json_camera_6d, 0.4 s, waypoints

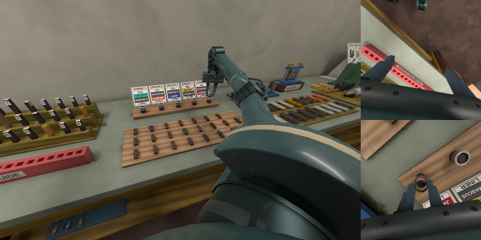R 175 -152 704, -1 82 58, -100 -4 5, 27. L -426 83 102, 0 82 57, -67 42 -61, 110. Base. Head -48 35. Camera 333, 0 -82 -57
{"right": {"position": [0.175, -0.152, 0.704], "rotation": [-0.065, 0.574, -0.816, -0.998, -0.044, 0.048], "gripper": 0.027}, "left": {"position": [-0.426, 0.083, 0.102], "rotation": [0.739, 0.387, -0.551, -0.674, 0.424, -0.605], "gripper": 0.110}, "base": [0.000, 0.000, 0.000], "head": [-0.830, 0.611]}

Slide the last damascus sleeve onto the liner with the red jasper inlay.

{"right": {"position": [0.175, -0.141, 0.712], "rotation": [-0.065, 0.574, -0.816, -0.998, -0.044, 0.048], "gripper": 0.025}, "left": {"position": [-0.426, 0.083, 0.102], "rotation": [0.739, 0.387, -0.551, -0.673, 0.424, -0.605], "gripper": 0.110}, "base": [0.000, 0.000, 0.000], "head": [-0.829, 0.611]}
